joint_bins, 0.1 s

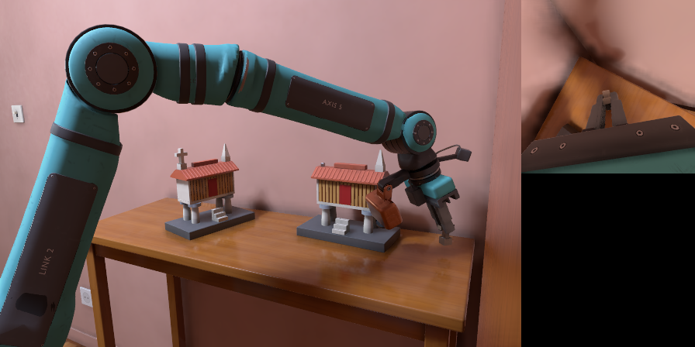R joints -14 17 91 -5 47 -169, 893 191 61, 42 4 -90, 9 -100 0, 11. Camera 448 -567 349, 7 98 -20, 100 -8 -4

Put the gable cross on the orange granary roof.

127 120 138 124 126 136 1
